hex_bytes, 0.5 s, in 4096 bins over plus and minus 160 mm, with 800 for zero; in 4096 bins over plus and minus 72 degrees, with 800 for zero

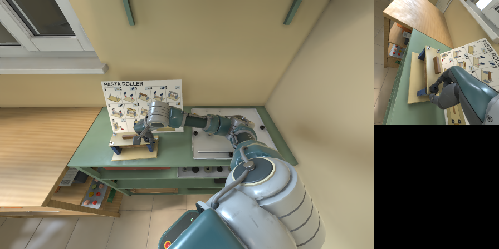R -187 496 325, 4 100 1, -89 3 45, 12, tips 15 29 124, 15 69 126, 6 44 68, -10 40 59, -22 40 54. Base. Head -39 50. Camera 620, 0 77 64, 100 0 0

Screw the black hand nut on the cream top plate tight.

7F9802808803804195CC08027B780180081D8018017F183B8017EF8288097F3832800800800800800
